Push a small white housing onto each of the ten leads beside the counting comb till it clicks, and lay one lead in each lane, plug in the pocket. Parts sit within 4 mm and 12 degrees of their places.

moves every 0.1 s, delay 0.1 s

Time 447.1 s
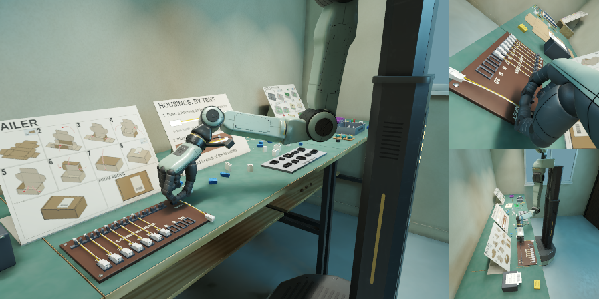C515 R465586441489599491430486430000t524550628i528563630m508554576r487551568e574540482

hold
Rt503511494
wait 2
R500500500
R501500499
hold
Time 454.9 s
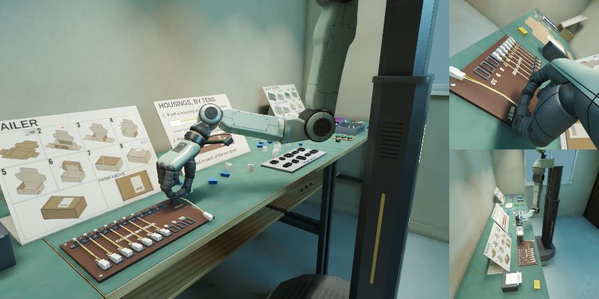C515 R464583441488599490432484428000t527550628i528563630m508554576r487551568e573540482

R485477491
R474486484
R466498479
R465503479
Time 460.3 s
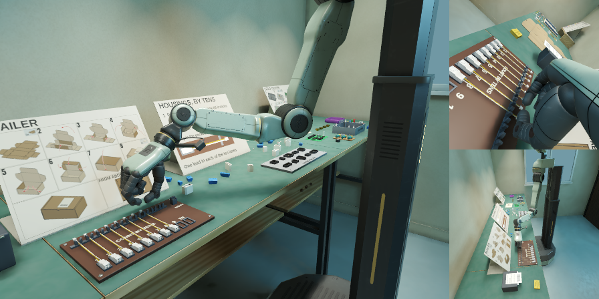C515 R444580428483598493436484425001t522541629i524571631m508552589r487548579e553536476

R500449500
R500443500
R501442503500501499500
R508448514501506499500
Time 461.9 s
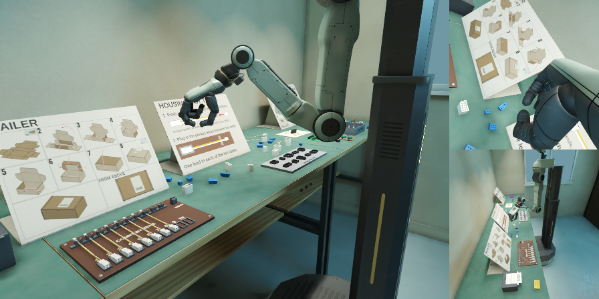C515 R479541490489599511401489501001t522541629i524571631m508552589r487548579e582541483

R528501554502522497500
R529501554502523497500
R529501554502523498500
R528500554502522498500
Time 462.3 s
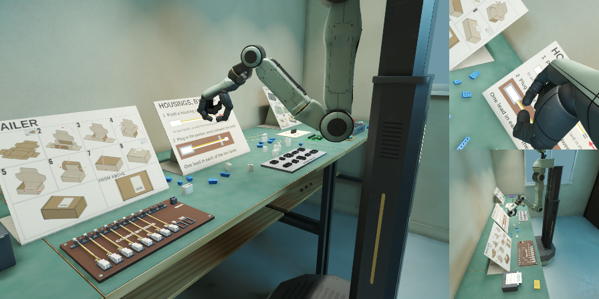C515 R493542513497599514406492534001t522541629i524571631m508552589r487548579e588541481

R529500555502522497500
R528501555501523497500
R528501555501523497500
R529501555501523497500
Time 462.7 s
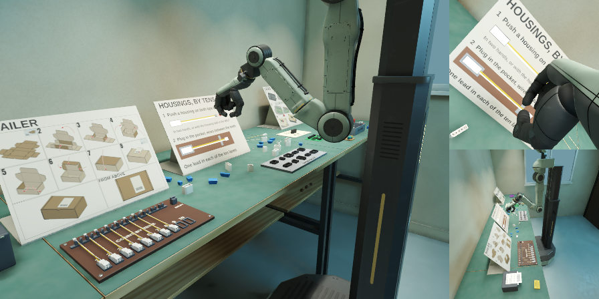C515 R505541534503599514420494560001t522541629i524571631m508552589r487548579e588541479

R528500555501523497500
R528500555501522497500
R529500556501522497500
R529500556500523498500
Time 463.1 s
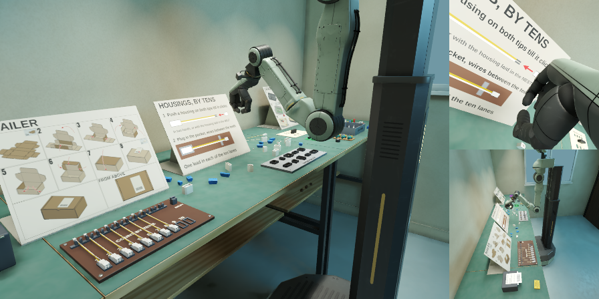C515 R520542560511599510448497585001t522541629i524571631m508552589r487548579e581541484

R529501555500523498500
R529503555500523497500
R527508553500521497500
R521526541501516498500
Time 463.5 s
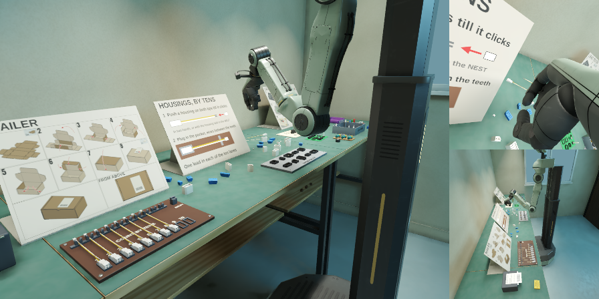C515 R532542581515599504476500597001t522541629i524571631m508552589r487548579e573540496

R514545527501511499500
R508556513501506499500
R503560503
R500557499
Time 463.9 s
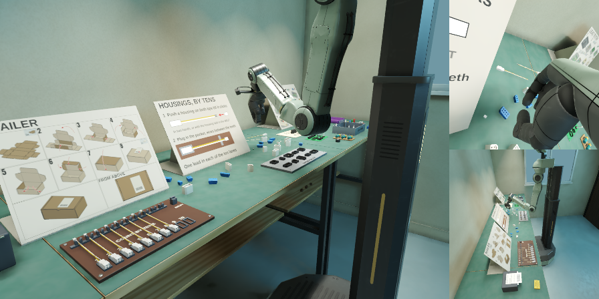C515 R540562593517598500494501600001t522541629i524571631m508552589r487548579e574540497

R500550499
R500539500
R500528499
R500515499
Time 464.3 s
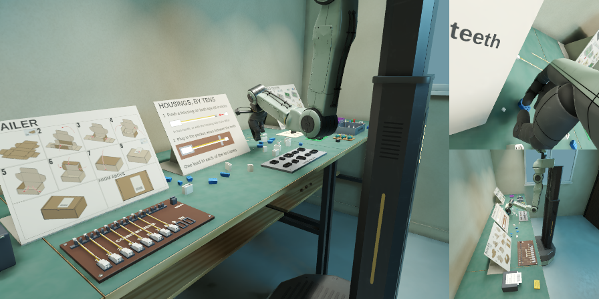C515 R539581593518598500494501600001t522541629i524571631m508552589r487548579e578540490

hold
hold
R496508501
R492515502500499500500
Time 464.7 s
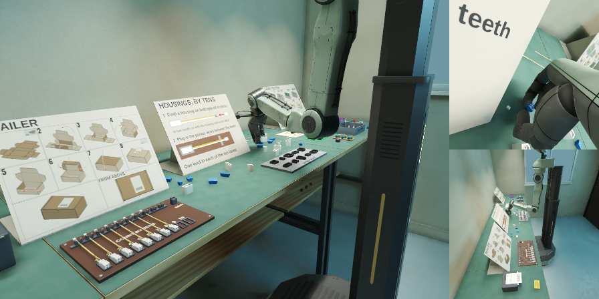C515 R539584593518598501494500600001t522541629i524571631m508552589r487548579e578541489

R493516502
R496514500
R499509499
hold
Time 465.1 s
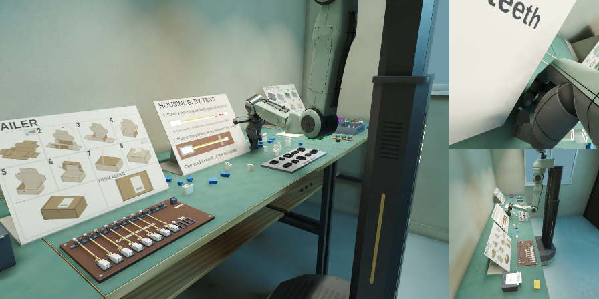C515 R537591594518598501493500600001t522541629i524571631m508552589r487548579e578540490

hold
Rt500502500i500498500
Rt500505500i500495500
Rt500505500
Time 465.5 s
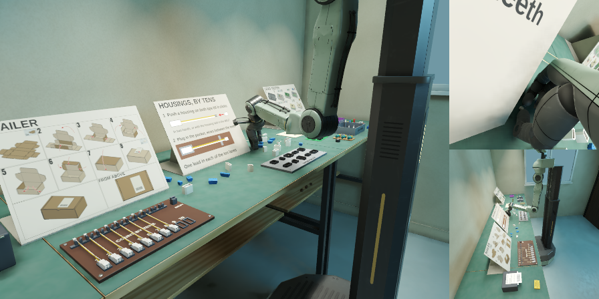C515 R537591594518598501493500600000t522542629i524570631m508552589r487548579e578540490

Rt500504500i501495500
Rt500504500i501495500
Rt500504500
Rt500501499i500499499
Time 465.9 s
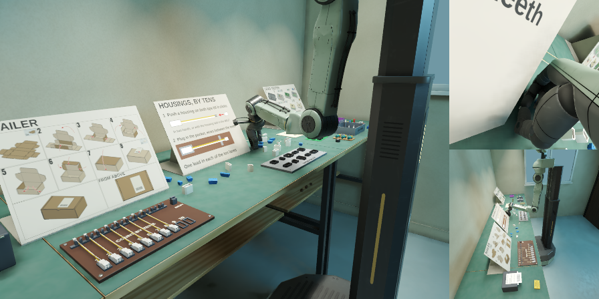C515 R537591594518598501493500600000t522547630i525565631m508552589r487548579e578540490

Rt500503497i500497497m500500498r500500498
Rt501503497m500500496r500500496
Rt501505497i501495498
R500498500t501506497i501494498m500500496r500500497
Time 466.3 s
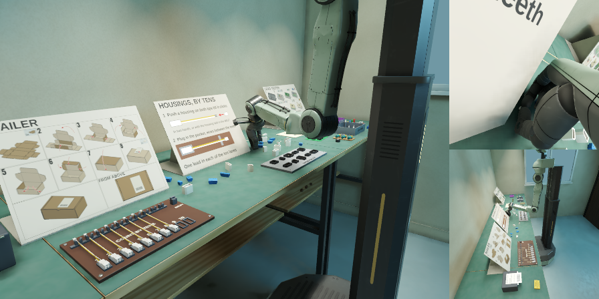C515 R537591594518598501493500600000t522546629i525565630m508552586r487548576e578540490

R500487498t501507497i501494497m500500496r500500497
R500476493m500500496r500500497
R502475475499499500500m500500496r500501497
R501479457499498500500m500500496r500501497
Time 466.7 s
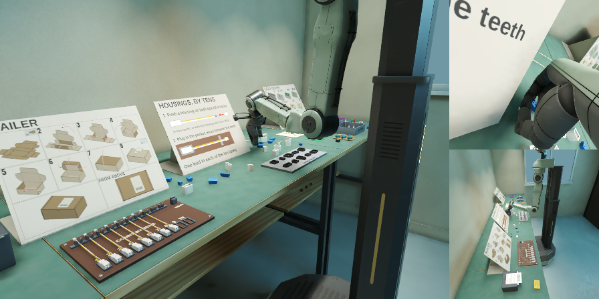C515 R537584591517598501493500600000t522547629i525565631m508553581r487549573e578541489

R493485446498497500500
R483491443498497500500m500501497r500501497
R477495445497497500500
R473498447497497500500
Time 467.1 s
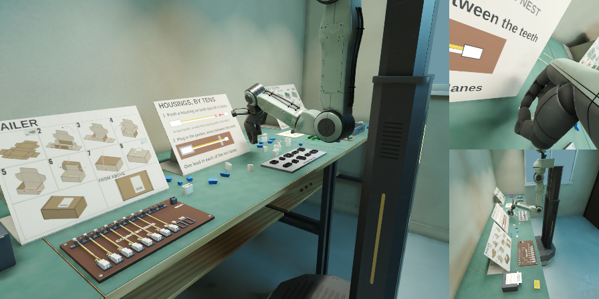C515 R531578568517599501489501599000t522547629i525565631m508553577r487550569e586541478

R473499448497497500500m500501499r499502499
R474499449497497500500
R476500449498497500500
R477500450498497501500
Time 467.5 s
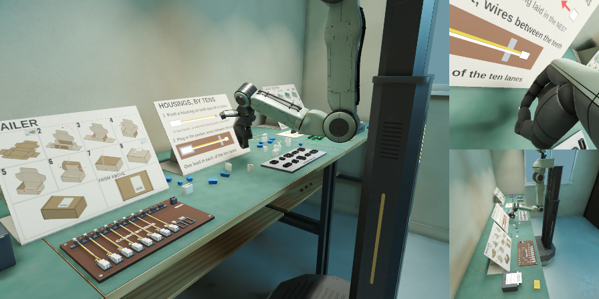C515 R521577548517598500485503599000t522547629i525565631m508554576r486552568e592540477

R478501450498496501500
R480502449498496501500
R481502448498496502500
R481502448498496503500
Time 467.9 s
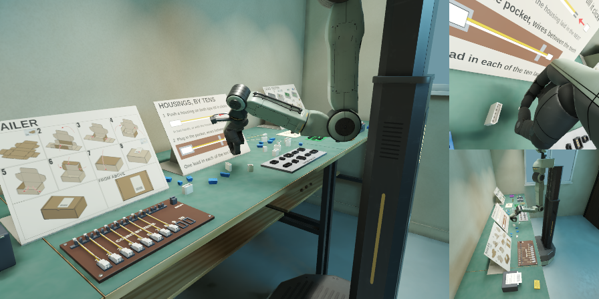C515 R509578523516599501478503598000t522547629i525565631m508554576r486552567e593540480

R482503448498496502500
R482503447498496502500
R481503445498496503500
R480503443499495502500
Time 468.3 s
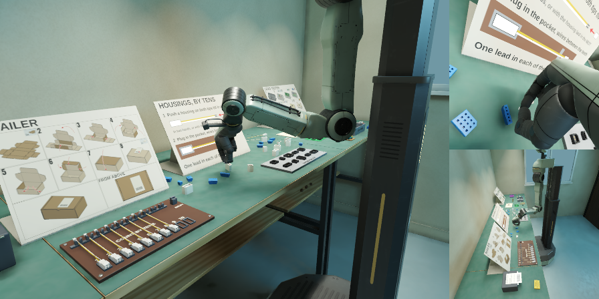C515 R500579500512599501472502596000t522547629i525565631m508554576r486552567e590541483

R481504441499495502500
R482506440498496502500
R483510440498496502500
R486513444499497502500
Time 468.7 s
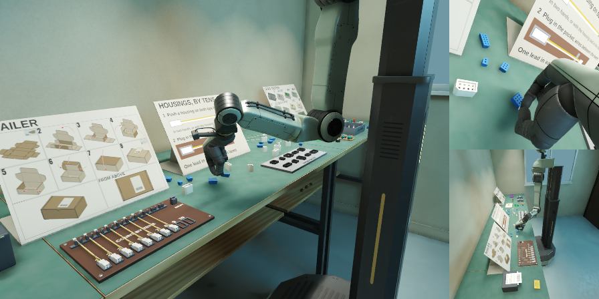C515 R491581475508600502466500594000t522547629i525565631m508554576r486552567e579541481

R490514450499498501500
R493513461
R495510472499499501500
R497505484
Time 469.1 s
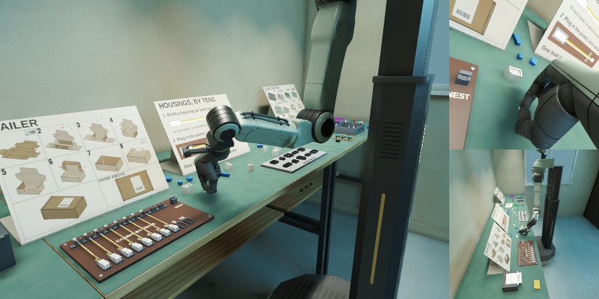C515 R486587455507600503463500593000t522547629i525565631m508554576r486552567e570540474

hold
R500500499
hold
hold
R499505500
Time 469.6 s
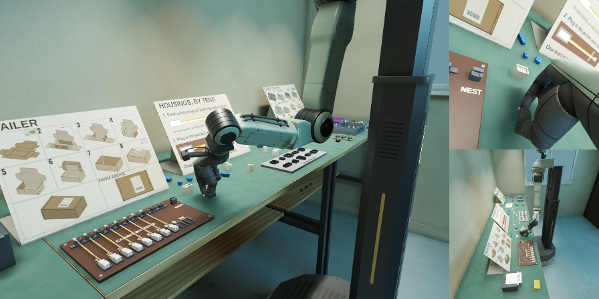C515 R486587452506600503463500593000t522547629i525565631m508554576r486552567e568539473

R499512500
R500511500
R500504500500500500500
hold
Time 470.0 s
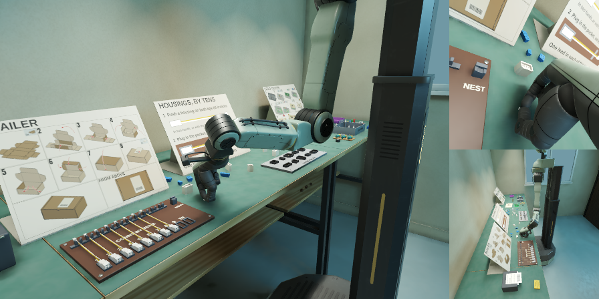C515 R486591452506600503463500593000t522547629i525565631m508554576r486552567e568539473

R500500500
Rt501506497i501495497
Rt501503499i501498499
Rt500499500i500501500
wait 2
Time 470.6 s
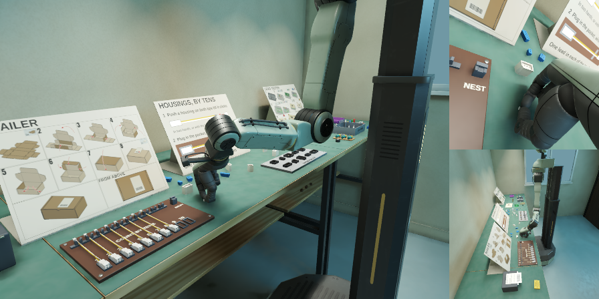C515 R486591452506600503463500593000t522546629i525565631m508554576r486552567e568539473

Rt500497500i499504500m500499504r500498504
Rt500495500i499506500m500499507r500499506
Rt500496500m500500507r501499506
Rm500500504r501499506
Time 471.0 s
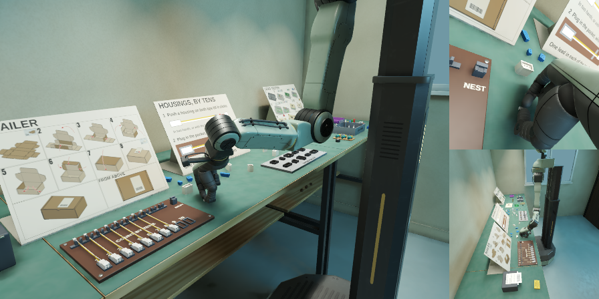C515 R486591452506600503463500593000t522543629i524569631m508553580r486551571e568539473

Rm500500503r500498505
Rm500500503r500498504
Rr500499503
Rm500500503
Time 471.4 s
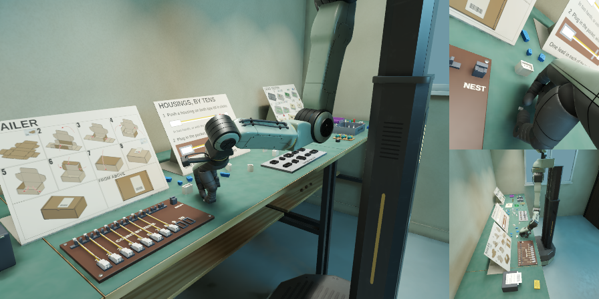C515 R486591452506600503463500593002t522541629i524572631m508553585r486549578e568539473

R500498500
R500495500
R500488500500498500500m499499502
R500480500500495500500
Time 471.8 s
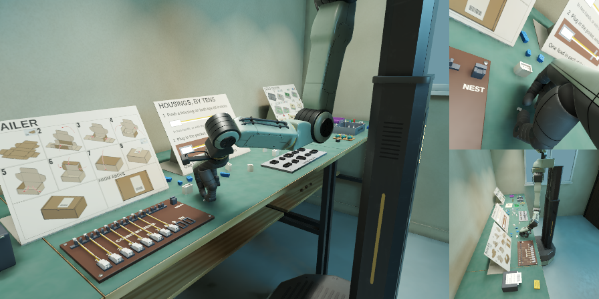C515 R486589452506600503463500593002t522541629i524572631m508553588r487548580e568539473

R499482499500486500500
R498491499500475500500
R498497500500470500500
R498499500499469501500
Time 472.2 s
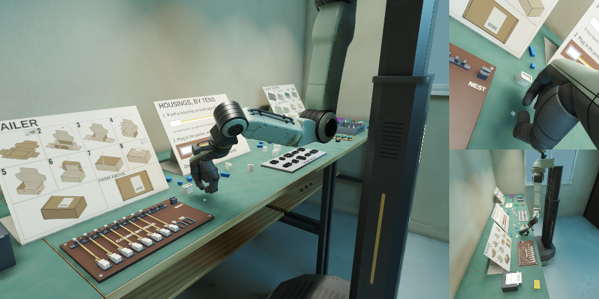C515 R485583452506600504439500579002t522541629i524572631m507552589r487548580e572540476

R498500500499469501500
R499500500499469501500
R499500499499469501500
R498501500499469501500
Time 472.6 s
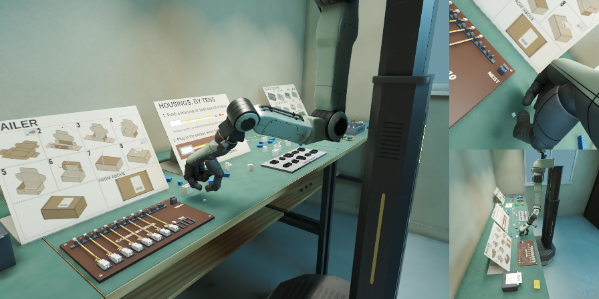C515 R484583452504600505412501547002t522541629i524572631m507552589r487548580e583541483

R498501500498470501500
R498500499498471501500
R498500500499472501500
R498500500499473500500
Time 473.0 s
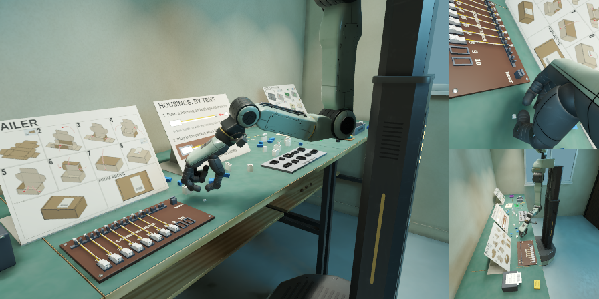C515 R483583451501600505400501502002t522541629i524572631m507552589r487548580e591540486

R498500500498473500500
R497500500498473500500
R498500500499473500500
R498500499499473500500
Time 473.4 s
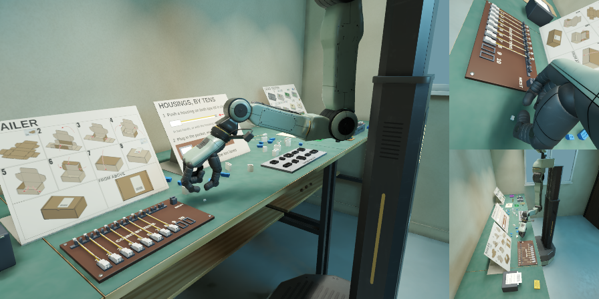C515 R482583451499600503410500456002t522541629i524572631m507552589r487548580e591540485

R497500499499472499500
R497501500499470499500
R497500500499469499500
R497500500500469499500
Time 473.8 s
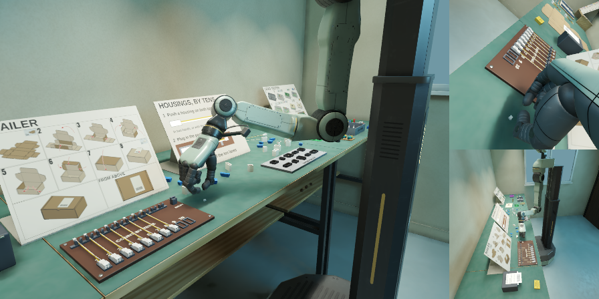C515 R481583451498600502433500425002t522541629i524572631m507552589r487548580e583541483

R497500500500469499500
R497500500500469498500
R497500500500469498500
R497500499500469498500
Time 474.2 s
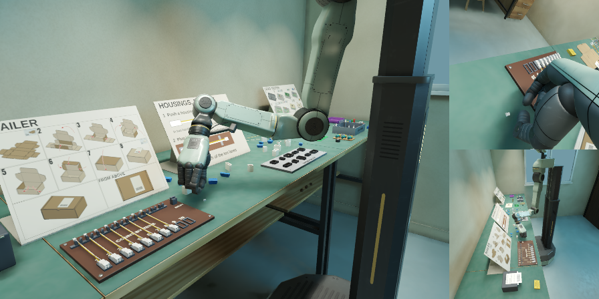C515 R480583451498600500481500402002t522541629i524572631m507552589r487548580e568540482

R498501499500470498500
R498502499501473499500
R498504499501478499500
R499503500500486499500
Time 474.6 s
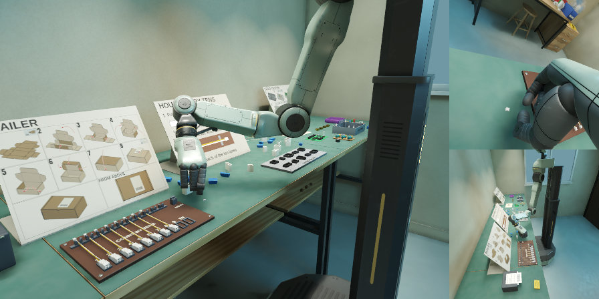C515 R479584450499600500525500403002t522541629i524572631m507552589r487548580e553537482

R500501500500495499500
hold
R500499500
R500500500
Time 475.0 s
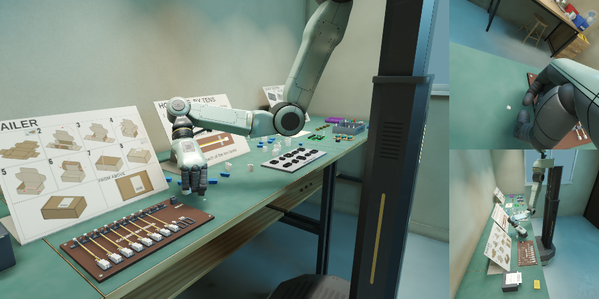C515 R479584450500600500532500405002t522541629i524572631m507552589r487548580e549535481

R506505501500501500500
R514512503
R514515503500501500500
R509515501
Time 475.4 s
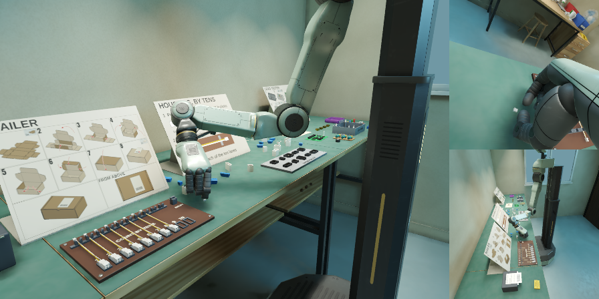C515 R482588451500600500532500405002t522541629i524572631m507552589r487548580e552536482

R503510500
R501504500
hold
hold
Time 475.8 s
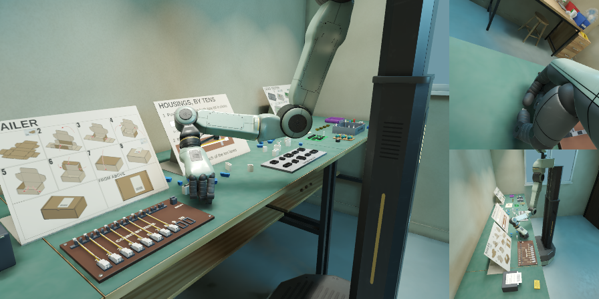C515 R484591451500600500531500405002t522541629i524572631m507552589r487548580e555537482

Rt500501500i500499500
Rt500505500i500495500
Ri501495500
Rt500505500i501494500
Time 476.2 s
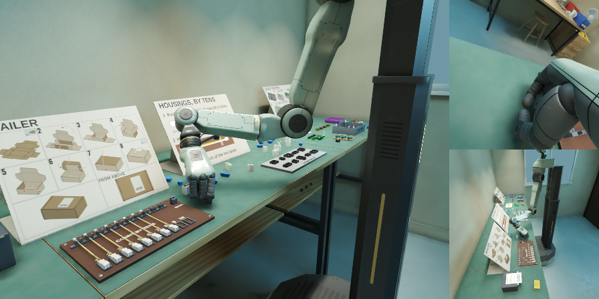C515 R484591451500600500531500405000t522544629i524569631m507552589r487548580e555537482

Rt500504500i501494500
Rt500504500
Rt500501498i500498498
Rt501503497i501496497m500500498r500500498
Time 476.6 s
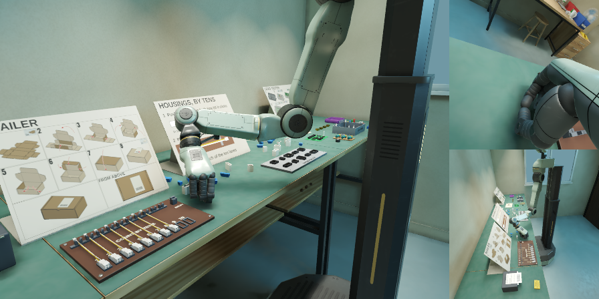C515 R484591451500600500531500405000t522546630i525565632m507552589r487548580e555537482

Rt501505496i501494496m501500496r500500496
hold
R500499500t501507497m500500496r500500496
R500491501m500500496r500500497
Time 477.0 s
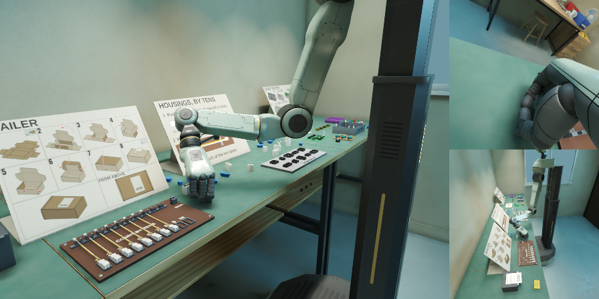C515 R484591451500600500531500405000t522546629i525565631m508552586r487548576e555537482

R499479500500501500500i501494496m500500496r500500497
R495474499500508500500m500500496r500501497
R489475498500515500500
R485484497500522500500m500500496r500501497
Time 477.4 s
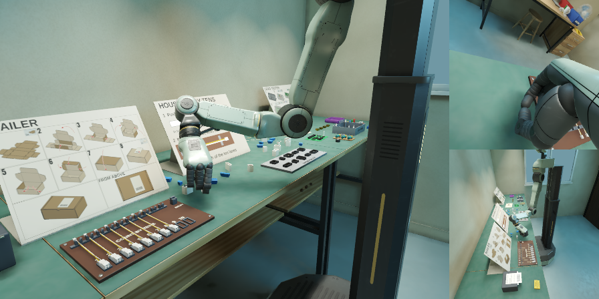C515 R482582451500600500523500403000t522546629i525565631m508552580r487549572e555537482

R481493496500527500500
R480499496500528500500m500501497r500501497
R479500496500529500500
R480501495500529501500
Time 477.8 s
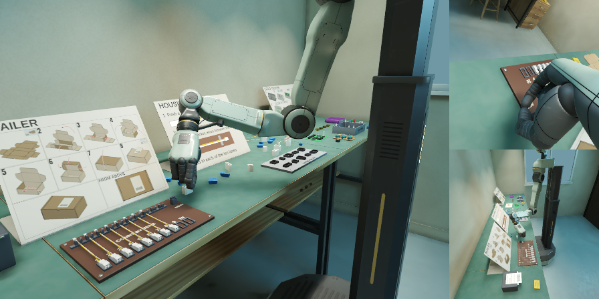C515 R474579449501600500483500401000t522546629i525565631m508553576r487550568e557538482

R480500495500529501500r500501499
R480500496500529501500
R480501496500528501500
R484503496500523501500
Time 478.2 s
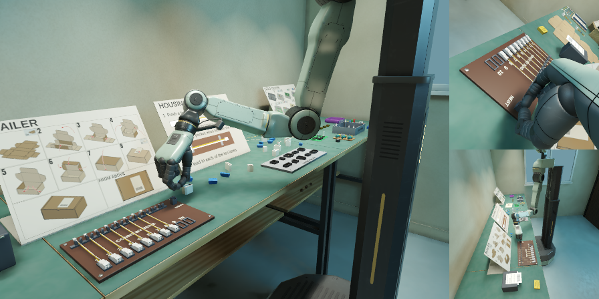C515 R464579448501600500442501419000t522546629i525565631m508553576r486551567e561539481

R488505497500518502500
R493504498500510502500
R498502499500503501500
hold
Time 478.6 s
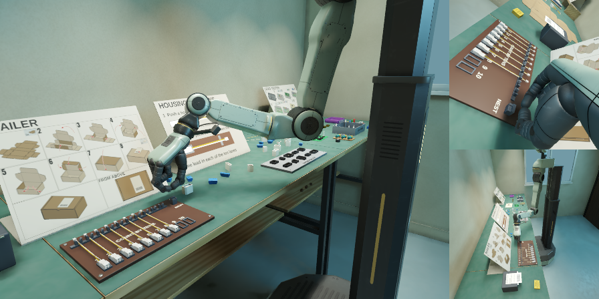C515 R460580447500600500425500433000t522546629i525565631m508553576r486551567e563539480

hold
hold
hold
R504503495
R507506491
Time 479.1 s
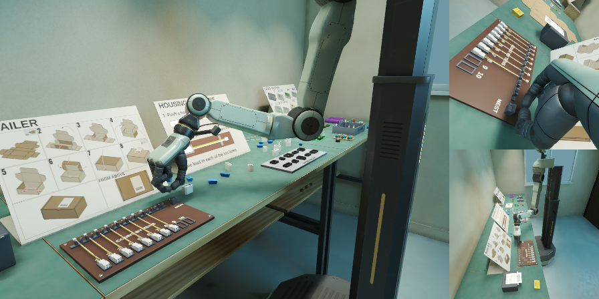C515 R460581447500600500425500433000t522546629i525565631m508553576r486551567e563539480

R508506490
R507505491
R504506495
R501507499
